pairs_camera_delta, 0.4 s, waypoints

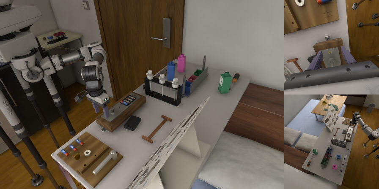R -197 90 910, 8 80 59, -79 -32 53, 60. Base. Camera 679, -7 -81 -59

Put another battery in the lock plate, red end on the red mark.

position x=-84 y=+68 z=-66 rotation rx=-0.2 ry=+0.0 rz=+0.2 | base forward=+0 left=+0 turn_left=+0.0
